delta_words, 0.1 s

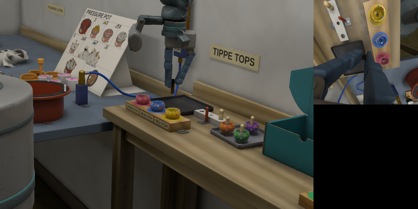R 58 348 1433, 0 100 0, -100 0 -5, 9. Camera 442, 1 28 96, 100 -5 0

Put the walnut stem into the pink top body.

R left 50 away 9 tipaway 0 close 3
